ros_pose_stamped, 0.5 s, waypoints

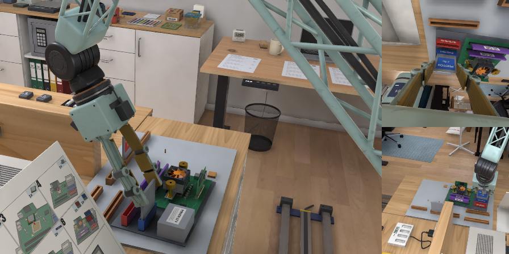R 545 -365 117, -51 3 -86, -7 -100 1, 69. Base. Camera 290 388 682, 18 -87 -45, -97 -24 7
pose: {position: {x: 0.5452, y: -0.3655, z: 0.1173}, orientation: {x: -0.963, y: 0.037, z: 0.265, w: 0.007}}
gripper: {position: 0.0685}
base: {forward: 0.0000, left: 0.0000, turn_left: 0.000}

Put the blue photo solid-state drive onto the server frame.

pose: {position: {x: 0.5453, y: -0.3646, z: 0.1193}, orientation: {x: -0.963, y: 0.036, z: 0.265, w: 0.011}}
gripper: {position: 0.0808}
base: {forward: 0.0000, left: 0.0001, turn_left: 0.000}
